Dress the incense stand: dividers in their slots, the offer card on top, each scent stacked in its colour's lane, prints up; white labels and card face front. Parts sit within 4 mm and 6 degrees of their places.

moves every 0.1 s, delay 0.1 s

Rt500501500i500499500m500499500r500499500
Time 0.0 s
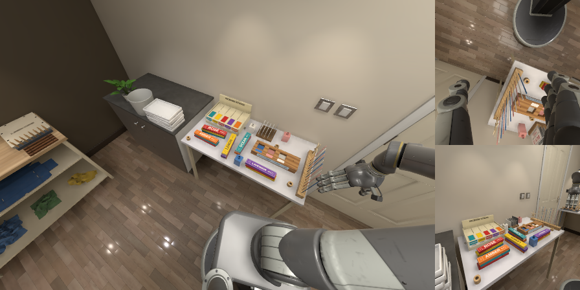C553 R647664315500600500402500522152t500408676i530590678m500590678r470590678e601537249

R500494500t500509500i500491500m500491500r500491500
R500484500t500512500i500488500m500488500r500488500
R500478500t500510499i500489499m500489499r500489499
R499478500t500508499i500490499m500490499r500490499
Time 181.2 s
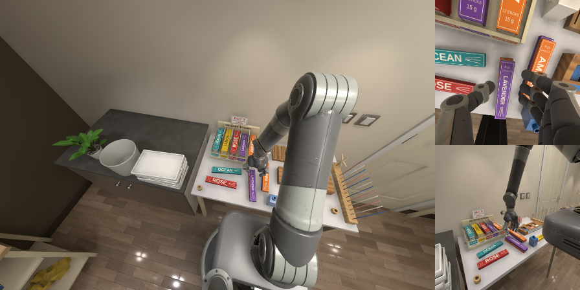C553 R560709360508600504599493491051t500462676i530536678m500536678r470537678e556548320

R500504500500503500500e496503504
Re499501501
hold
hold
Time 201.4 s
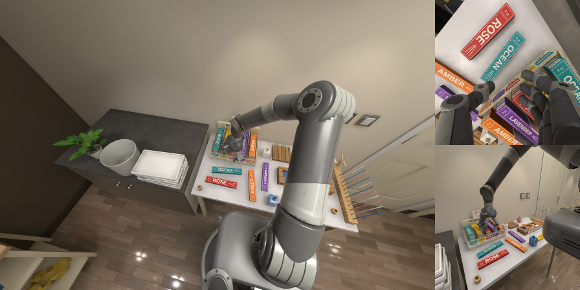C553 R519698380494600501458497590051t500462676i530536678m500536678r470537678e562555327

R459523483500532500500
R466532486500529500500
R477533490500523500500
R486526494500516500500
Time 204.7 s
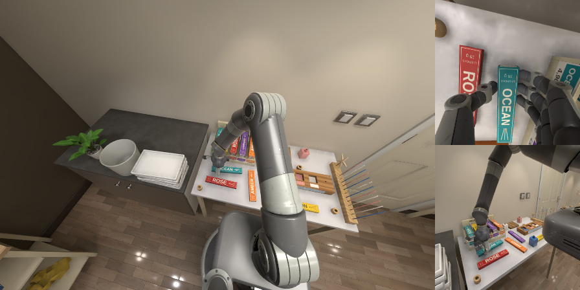C553 R502723374496600504508496600038t500469676i530530677m500530678r470529678e537565335

R499478500
R500490501
hold
hold
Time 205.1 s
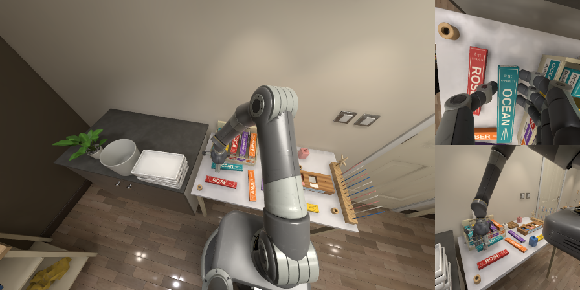C553 R502715374496600504508496600038t500469676i530530677m500530678r470529678e539561332

hold
hold
R500498500500499500500
R500494499500497500500
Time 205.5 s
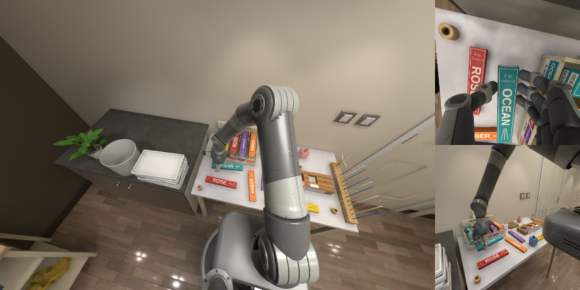C553 R502714374496600504508497600038t500469676i530530677m500530678r470529678e539561332

R498484497500490500500
R496471496500482500500e518485490
R494456495500473500500
R494447497500466500500
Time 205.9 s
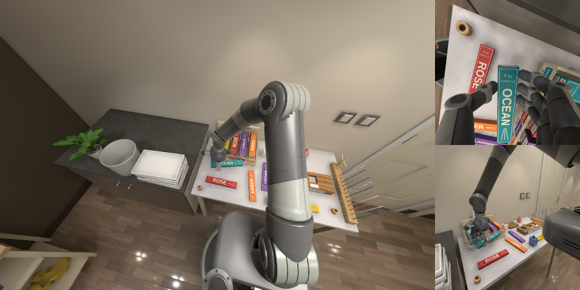C553 R500702373495600503481496598038t500469676i530530677m500530678r470529678e546554327

R493453507499463500500
R494465521499462500500
R497482537499463501500
R499496548499465501500
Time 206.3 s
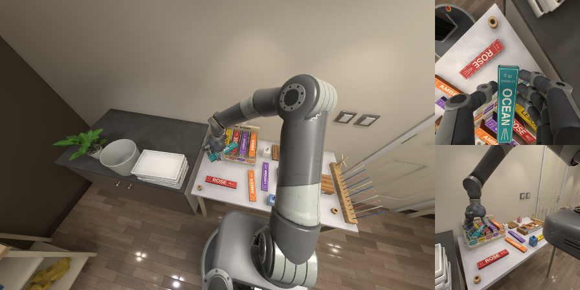C553 R498686381494600500431496572038t500469676i530530677m500530678r470529678e555554327

R501505554499466500500
R503509555500467500500
R504510547500472500500
R503509534500480500500
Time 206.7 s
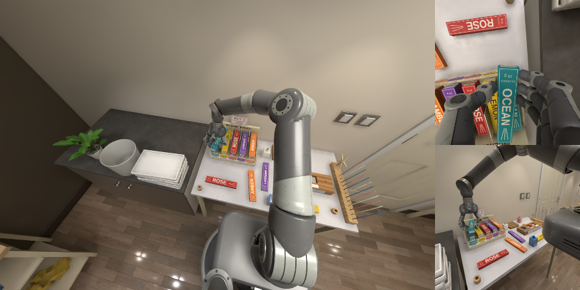C553 R499689401495600495407497536038t500469676i530530677m500530678r470529678e555567336

R501506520501488500500
R500503509
R500500502501499500500
R501500500501500500500
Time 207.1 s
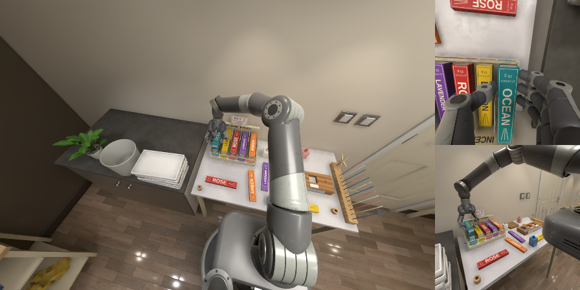C553 R499691409495600494402497521038t500469676i530530677m500530678r470529678e553577341

R500500500
hold
hold
hold
R501501501
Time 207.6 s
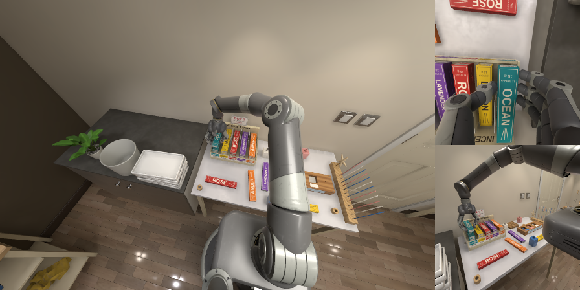C553 R499691409495600495402496521038t500469676i530530677m500530678r470529678e553576341

R501503502
R501509505501500500500
R502515507
R502516506
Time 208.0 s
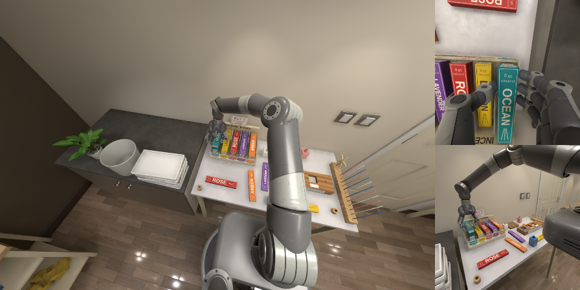C553 R500695411495600496402496521038t500469676i530530677m500530678r470529678e553579343

R501515503e503513505
R500511501e503509503
R500507500t500505499i500497500r500497499
Rt500502500i500499500m500499500r500499500
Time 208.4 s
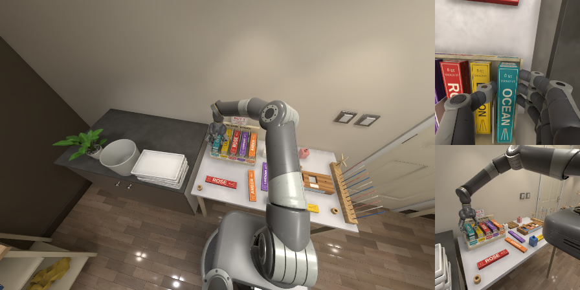C553 R500700412495600496402496521038t500469676i530530677m500530678r470529678e553583344

R500501500t500499500i500501500m500501500r500501500
Rt500498500i500502500m500502500r500502500
Rt500498500i500503500m500502500r500502500
Ri500502500m500502500
